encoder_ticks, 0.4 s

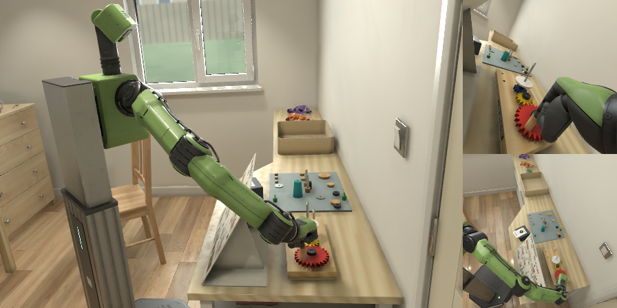R joints -37 71 41 60 71, 271 -656 98, 32 14 -94, 93 11 34, 0, tips 21 44 80, 17 47 124, 6 44 74, -10 40 66. Torso joints 742. Base. Camera -491 -1329 737, 58 75 -32, 77 -63 -6
1626,2859,2517,2726,2852,0,21,44,80,17,47,124,6,44,74,-10,40,66,742,0,0,2048

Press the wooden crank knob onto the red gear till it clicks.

1624,2857,2521,2716,2852,0,21,44,80,16,51,125,6,44,74,-10,40,66,743,0,0,2048
